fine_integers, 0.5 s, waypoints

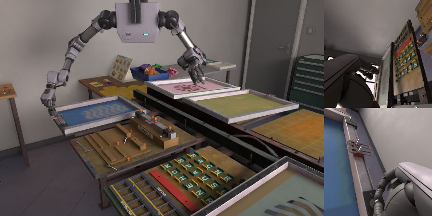R 306 -565 38, -1 1 -100, 100 -6 -1, 0, tips 14 36 108, 22 55 109, 5 44 65, -12 41 57, -27 38 53. L 427 413 282, 42 53 -74, -90 36 -26, 96, tips 15 12 123, 26 -105 124, 5 -106 125, -16 -106 122, -40 -102 103. Base. Camera 1821 337 668, -93 -9 -36, -10 100 0
30632,-56514,3841,-22746,-21480,49,0,1410,3637,10835,2160,5519,10938,500,4381,6526,-1160,4130,5746,-2730,3827,5316,42694,41337,28197,-14442,19324,2354,9600,1503,1199,12309,2592,-10543,12443,500,-10620,12530,-1612,-10633,12168,-3972,-10203,10318,0,0,0

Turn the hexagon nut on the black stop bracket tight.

30409,-56469,3744,-29259,-11214,5,0,1637,4399,10489,2119,4769,10514,500,4483,6306,-1163,4255,5583,-2736,3949,5142,42696,41372,28221,-14442,19322,2357,9600,1500,1195,12309,2592,-10540,12445,500,-10617,12531,-1612,-10633,12168,-3972,-10201,10319,24,46,1
